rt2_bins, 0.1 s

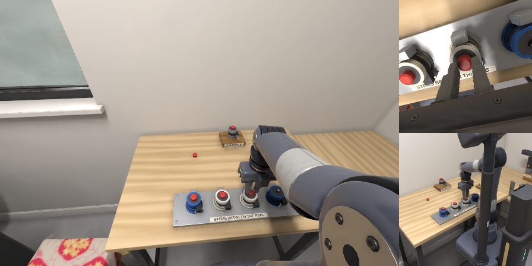R 330 -61 86, 0 0 -100, 0 -100 0, 20. Base. Camera 26 146 584, 78 -7 -62, -9 -100 0

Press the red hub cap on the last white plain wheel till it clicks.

0 128 128 128 128 128 128 237 128 128 128
